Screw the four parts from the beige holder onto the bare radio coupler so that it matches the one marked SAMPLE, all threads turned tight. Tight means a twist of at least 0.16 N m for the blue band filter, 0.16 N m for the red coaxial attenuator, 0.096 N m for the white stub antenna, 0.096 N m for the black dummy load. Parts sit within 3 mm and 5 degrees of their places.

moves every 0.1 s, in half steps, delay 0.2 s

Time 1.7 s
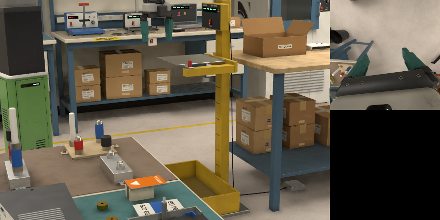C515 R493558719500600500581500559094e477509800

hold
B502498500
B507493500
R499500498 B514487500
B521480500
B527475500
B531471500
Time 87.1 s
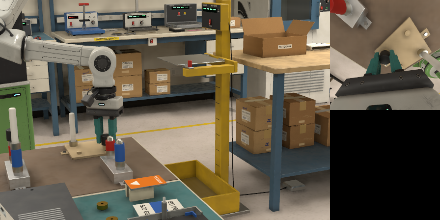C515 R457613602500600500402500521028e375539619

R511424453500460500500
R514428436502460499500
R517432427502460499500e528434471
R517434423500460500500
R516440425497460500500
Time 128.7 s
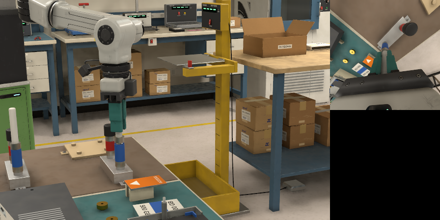C515 R472592551500600500544500590015e412519612

R500502500500616500500
R500502500500616500500e502508503
R500502500500616500500
R500500500500616500500
R500500500500616500500e504508502
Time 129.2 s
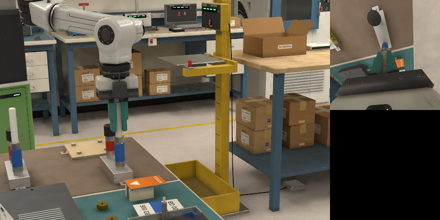C515 R472592551500600500600500496015e413521613

R500500500500616500500
R500500500500614500500
R500500500500614500500e499508506
R500500500500614500500
R500500500500616500500
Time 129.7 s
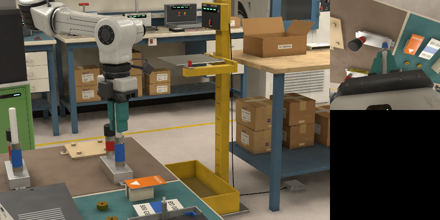C515 R472592551500600500547500412015e414523614

R500500500500608500510e501508504
R498500501499568498509
R498500501500526500500
hold
hold
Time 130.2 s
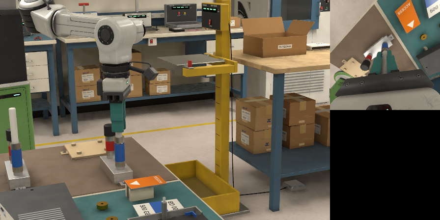C515 R472593551499600500486500401024e414525614

hold
hold
hold
R500500500499456498500
R500500500500410500500
R500500500500390500500e499486496
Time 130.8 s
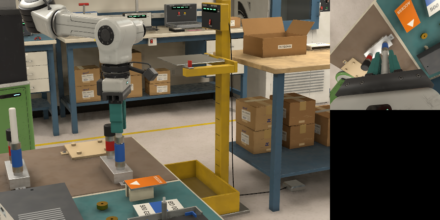C515 R472593551500600500490500401024e413525614

R501498502500390500500
R498498501500390500500
R500498500500388500500
R500498500500388500500e500486493
R500500500500390500500
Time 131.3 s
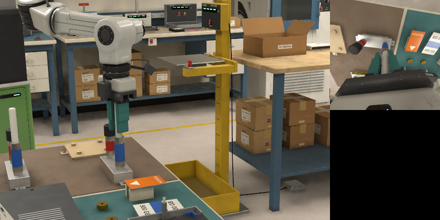C515 R472593551500600500583500445024e413523613

R500500500500390500500
R500500500500388500500
R500498500500388500500e502490496
R498498501501390502500
R498498501500390500500
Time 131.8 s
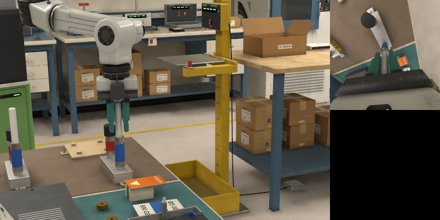C515 R472593551500600500591500542024e413520613

R501500502500388500500e498490497
R500500500500388500500
R500498500500390500500
R498498501500390500500
R500498500500388500500e499490498
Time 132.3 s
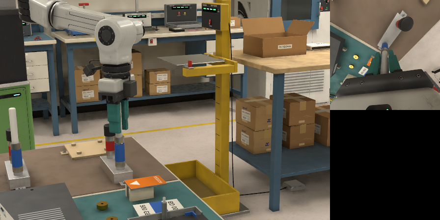C515 R472593551500600500523500597024e413518612

R500500500500388500500
R500500500500390500500
R500500500500390500500e498494501
R500498500500390500500
R500498500500388500500
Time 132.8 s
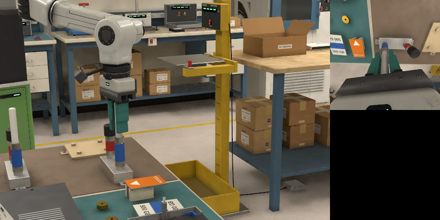C515 R472593551500600500423500564024e413517611

R500500500500388500500e496494501
R500498500499390498500
R500498500500390500476
R498500501500388500500e499494498
R500500500500404500500
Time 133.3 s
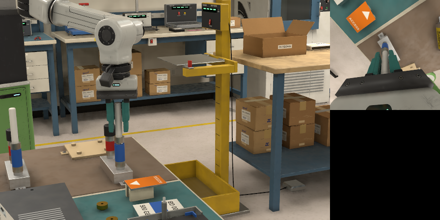C515 R472592551500600500402500479024e413516611

R500498500500480500500
R501500502500562500500
R500500500500606500500e497502502
R500500500500616500500
R500500500500616500500
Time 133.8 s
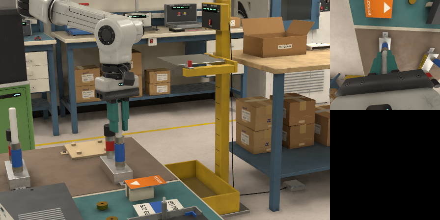C515 R472593551500600500408500462015e412516611

R501500502500614500500e500504503
R500500500500614500500
R500500500500614500500e503500500
R500500500500614500500
R501500502500614500500
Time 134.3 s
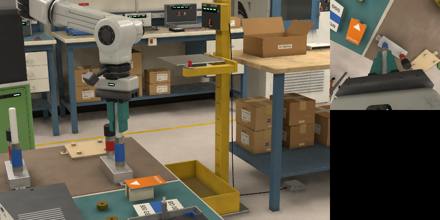C515 R472593551500600500421500561015e413517612

R501500502500616500500e501506502
R500500500500616500500
R500500500500614500500
R500500500500614500500e500504503
R501500502500614500500
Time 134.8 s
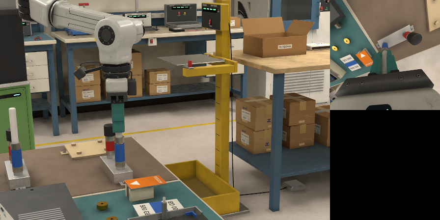C515 R472593551500600500513500599015e413519612

R501500502500616500500
R501500502500616500500e500508503
R500500500500614500500
R500500500500614500500
R500500500500614500500e502506503
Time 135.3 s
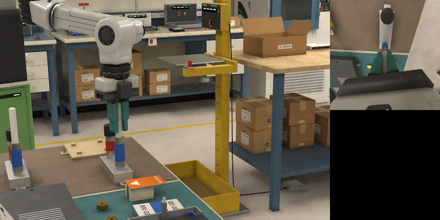C515 R472593551500600500596500529015e413520613

R500500500500614500500
R500500500500614500500
R501500502500616500500e500506503
R501500502500616500500
R500500500500614500500
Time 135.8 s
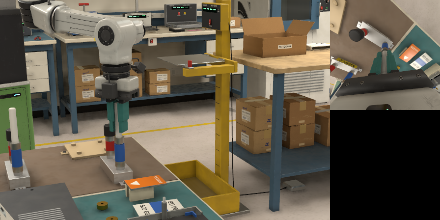C515 R472593551500600500580500440015e414522613

R500500500500614500500
R500500500500614500500e501508504
R500500500500608500510
R500500500500568500509
R501500502500526500500
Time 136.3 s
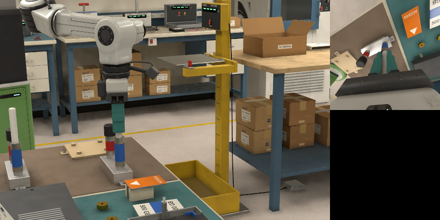C515 R472593551500600500489500401015e414525614

hold
R498500501
hold
hold
hold
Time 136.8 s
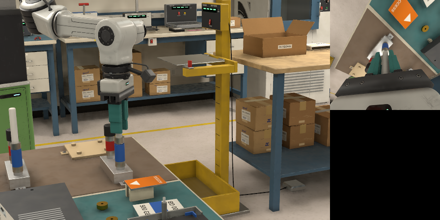C515 R472593551500600500469500405024e414526615

R500500500500454500500
R500500500500408500500
R500498500500386500500e494486495
R500498500500386500500
R500498500500386500500
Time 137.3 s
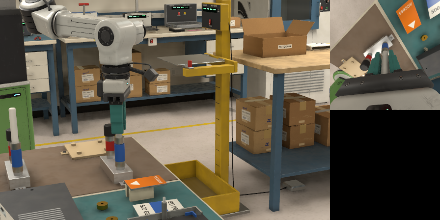C515 R472593551500600500511500401024e414524614

R500500500502386499500e498486497
R500498500500384500500
R497498500500384500500
R500500503500386500500
R500500500500386500500e499488496
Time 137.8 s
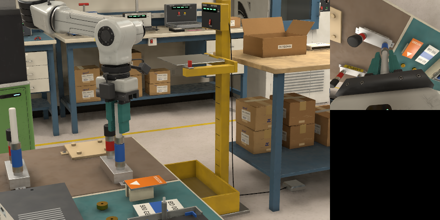C515 R472593551500600500595500470024e413522613

R500498500500384500500
R500498500500386500500
R498500501500386500500
R500500500500386500500e502486496
R500498500500384500500
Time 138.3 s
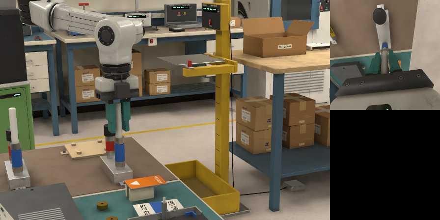C515 R472593551500600500581500559024e412520612

R500498500500384500500
R500500503500386500500
R500498500500386500500
R500498500500386500500e503490498
R500498500500386500500
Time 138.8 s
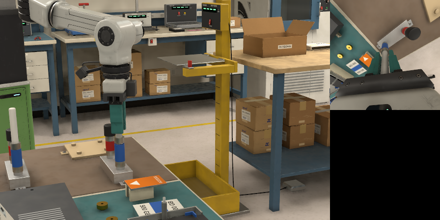C515 R472593551500600500479500598024e412518612

R500500500498384501500
R500500500500384500500e500496500
R500500500500386500500
R500498500500386500476
R498498501500384500500e498492497
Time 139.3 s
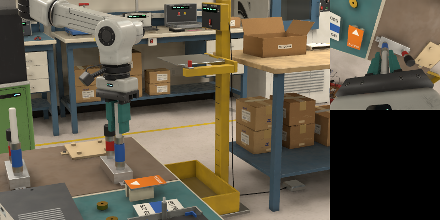C515 R472593551500600500409500541024e413516612

R500498500500400500500
R500498500500478500500
R500500500500562500500
R500500500500606500500e497502502
R500500500500616500500
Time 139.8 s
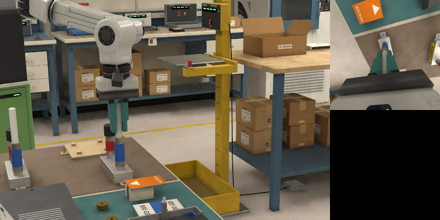C515 R472593551500600500400500491015e413516611

R500500500500616500500
R500500500500614500500e500502503
R500500500500614500500
R500500500500616500500
R500500500500616500500e500506503
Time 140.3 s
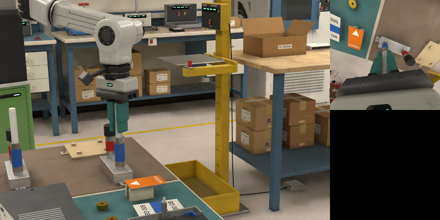C515 R472593551500600500434500575015e413517612

R500500500500614500500
R501500502500614500500e500502500
R501500502500616500500
R498500501500616500500
R498500501500614500500e501506502
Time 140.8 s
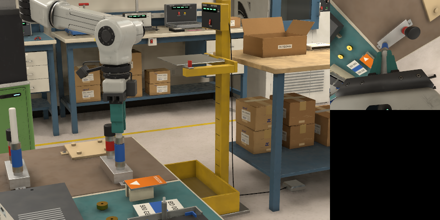C515 R472593551500600500532500595015e413518612

R500500500500614500500
R501502502500614500500
R501502502500616500500e500508503
R501502502500616500500
R500502500500614500500
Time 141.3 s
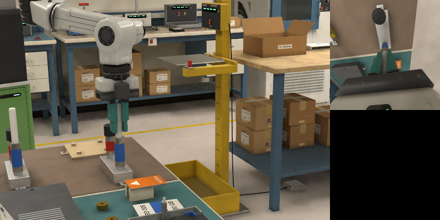C515 R472593551500600500600500509015e413520613

R500502500500614500500e499508506
R501502502500614500500
R501502502500614500500
R501502502500616500500e501508504
R501502502500616500500
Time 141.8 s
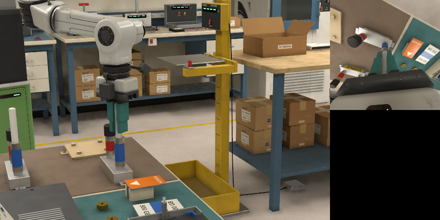C515 R472593551500600500566500425015e414523614

R500502500500614500500
R500502500500606500510
R501502502500568500509
R501502502500526500500
hold
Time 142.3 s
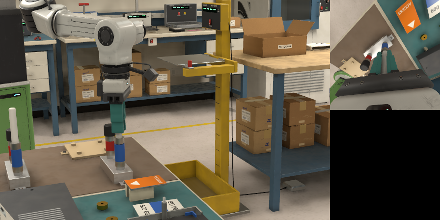C515 R472593551500600500471500404015e415526615

R500502500500500500500
hold
hold
hold
R501498502500454500500e492490496
R501498502500406500500
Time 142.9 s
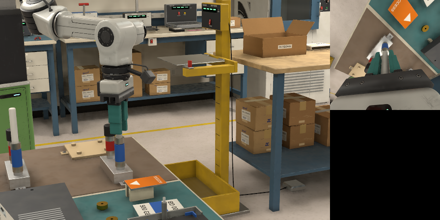C515 R472593551500600500469500405024e415526615

R497498500500386500500
R498498501500386500500
R498498501502386499500e495486493
R500500500502386499500
R499498498500386500500
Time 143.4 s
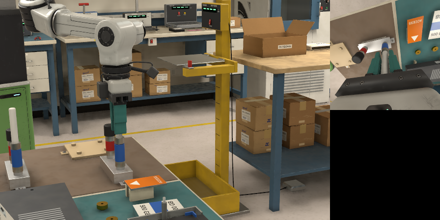C515 R472593552500600500559500420024e413523614

R501500502500384500500e497490500
R501498502500384500500
R500498500500386500500
R500500500500386500500e500490497
R500500500500386500500
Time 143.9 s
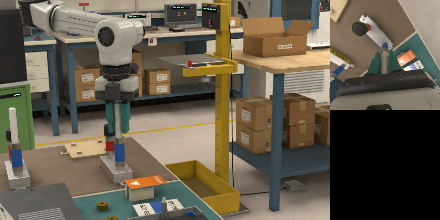C515 R472593551500600500600500501024e413521613

R497498500500384500500
R498500501500384500500e498492497
R500498500500386500500
R500498500500386500500
R500500500500386500500
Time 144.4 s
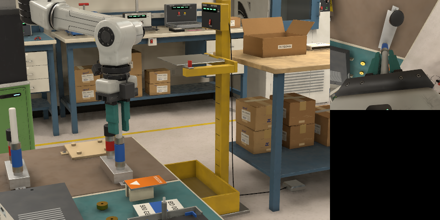C515 R472593551500600500540500591024e413519612

R500500500500384500500e500490497
R500498500500384500500
R500498500500386500500
R498500501500386500500
R501500502500386500500e497492500
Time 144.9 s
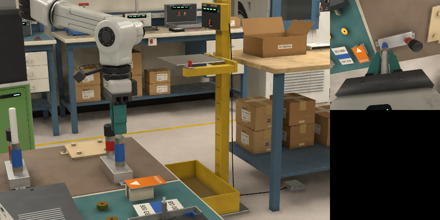C515 R472593551500600500441500581024e413517612

R500498500500386500500
R500498500500384500476
R500498500500384500500e497496500
R500500500500400500500
R500498500499478498500
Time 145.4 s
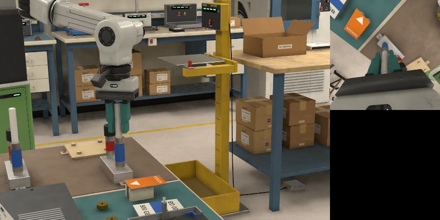C515 R472593551500600500401500489024e413516611

R501500502500562500500e497498502
R500500500500606500500
R500500500500616500500
R500500500500616500500e500502503
R501500502500616500500
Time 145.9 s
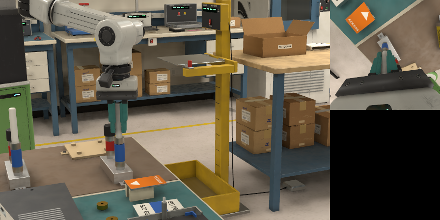C515 R472593551500600500402500522015e413517612

R501500502500616500500
R500500500500614500500e500502503
R500500500500614500500
R500500500500614500500
R501500502500616500500
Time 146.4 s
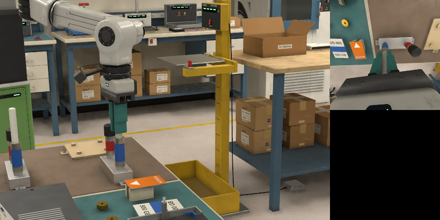C515 R472593551500600500480500598015e413517612

R501500502500616500500e500504503
R501500502500614500500
R500500500500614500500
R500500500500616500500e498506504
R500500500500616500500
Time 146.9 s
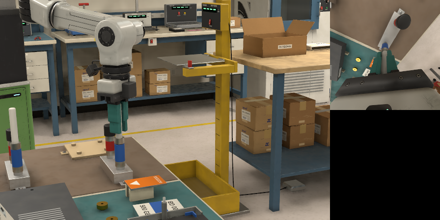C515 R472593551500600500575500566015e413519612

R500500500500614500500
R501500502500614500500e500508503
R501500502500614500500
R500500500500616500500
R500500500500616500500e501508504
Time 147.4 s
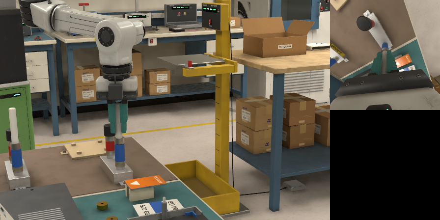C515 R472593551500600500598500478015e413521613

R500500500500614500500
R500500500500614500500
R500500500500614500500e501508504
R500500500500616500500
R500500500500608500510
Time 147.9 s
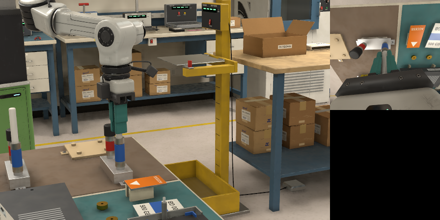C515 R472593551500600500530500405015e414524614

R501500502500568500509
R501500502500526500500
hold
R498500501
hold
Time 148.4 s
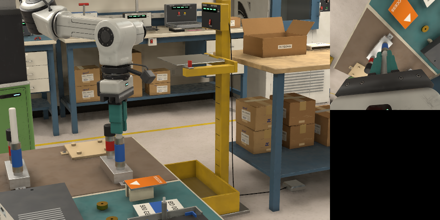C515 R472593551500600500469500405024e415526615

hold
R500500500
hold
hold
R500498500500454500500e493490497
R500498500500408500500
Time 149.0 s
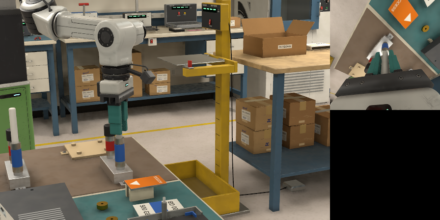C515 R472594551500600500469500405024e415526615

R500498500500386500500
R500500500500386500500e493488497
R498500501500386500500
R497498500500386500500
R500498500500384500500e499488496
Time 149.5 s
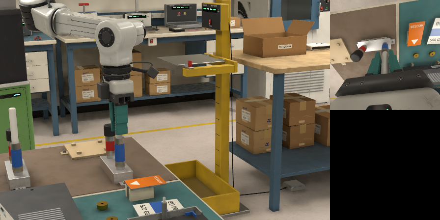C515 R472594551500600500567500426024e413523614

R500498500500384500500
R501498502500386500500
R501500502500386500500
R500500500500386500500e501488494
R497500500501386502500
